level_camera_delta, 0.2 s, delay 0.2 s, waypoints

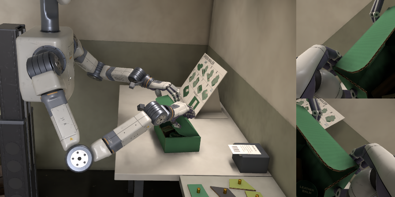R 178 602 1369, 43 80 42, 50 -60 63, 42, tips 15 19 124, 21 76 125, 4 75 125, -12 76 122, -28 78 110. L 144 601 1567, 55 80 -25, -68 60 41, 42, tips 15 -19 125, 21 -76 126, 4 -75 125, -12 -76 122, -28 -78 110. Base. Camera 745, 2 35 94, 100 -5 0

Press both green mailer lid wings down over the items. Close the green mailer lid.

R492514499502499488498t501501500i500498500m500500499r500500500l500501500 L493514498502500488498t502499499i500502499m500499499r500500500l500500500 B500499500
